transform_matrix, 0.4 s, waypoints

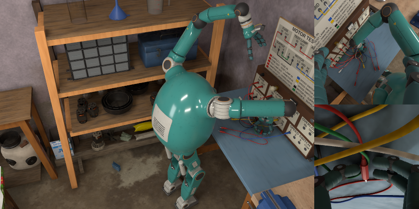R 409 -292 2, -20 -15 -97, 42 -91 5, 19, tips 0 -19 129, 12 17 130, -12 17 131. L 283 -174 612, 26 -46 -85, -93 -34 -11, 126, tips 0 75 145, 12 -74 147, -12 -74 147. Base. Camera -855 -965 1350, 41 63 -66, 84 -54 0
right matrix: 0.886 0.420 -0.198 0.409 0.396 -0.906 -0.150 -0.292 -0.242 0.054 -0.969 0.002; gripper: 0.019; thumb: 0.000 -0.019 0.129; index: 0.012 0.017 0.130; middle: -0.012 0.017 0.131
left matrix: 0.239 -0.935 0.263 0.283 -0.824 -0.338 -0.455 -0.174 0.514 -0.108 -0.851 0.612; gripper: 0.126; thumb: 0.000 0.075 0.145; index: 0.012 -0.074 0.147; middle: -0.012 -0.074 0.147
base: 0.000 0.000 0.000

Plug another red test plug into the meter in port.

right matrix: 0.887 0.416 -0.200 0.409 0.393 -0.908 -0.149 -0.292 -0.244 0.053 -0.968 0.003; gripper: 0.017; thumb: 0.000 -0.016 0.130; index: 0.012 0.016 0.132; middle: -0.012 0.015 0.131
